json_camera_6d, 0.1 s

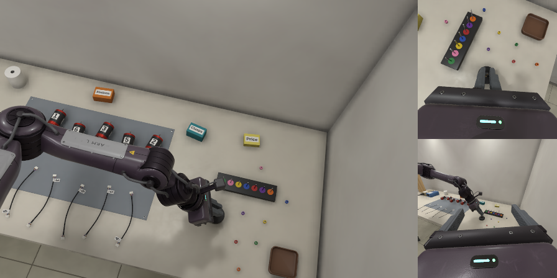R 132 365 657, -17 -83 53, 98 -17 4, 110. L 24 193 1021, 50 37 78, 10 87 -48, 9. Camera 1033, 8 -48 -87
{"right": {"position": [0.132, 0.365, 0.657], "rotation": [-0.057, -0.528, -0.847, 0.984, -0.171, 0.041], "gripper": 0.110}, "left": {"position": [0.024, 0.193, 1.021], "rotation": [0.861, -0.319, -0.396, 0.103, 0.872, -0.478], "gripper": 0.009}}

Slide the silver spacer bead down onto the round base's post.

{"right": {"position": [0.132, 0.365, 0.657], "rotation": [-0.058, -0.528, -0.847, 0.984, -0.171, 0.039], "gripper": 0.110}, "left": {"position": [0.023, 0.196, 1.026], "rotation": [0.861, -0.319, -0.396, 0.104, 0.872, -0.478], "gripper": 0.008}}
